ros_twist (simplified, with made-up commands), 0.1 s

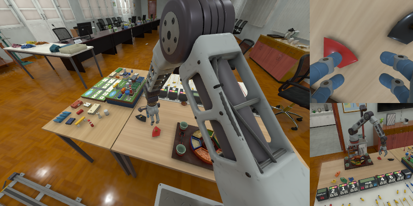R 690 349 94, -1 -1 -100, 79 62 -1, 54, tips 19 -35 147, 18 35 146, -18 35 146, -18 -35 147. Base. Head 15 42. Camera 245 212 674, 71 19 -67, 26 -97 0

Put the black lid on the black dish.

twist: {linear: {x: 0.144, y: 0.213, z: -0.039}, angular: {x: 0.03, y: -0.01, z: 0.15}}
gripper: {position: 0.055}
thumb: {thumb_x: 0.000, thumb_y: 0.000, thumb_z: 0.000}
index: {index_x: 0.000, index_y: 0.000, index_z: 0.000}
middle: {middle_x: 0.000, middle_y: 0.000, middle_z: 0.000}
ring: {ring_x: 0.000, ring_y: 0.000, ring_z: 0.000}
cmd_vel: {linear: {x: 0.000, y: 0.000}, angular: {z: 0.00}}
head: {pan: 0.00, tilt: 0.00}
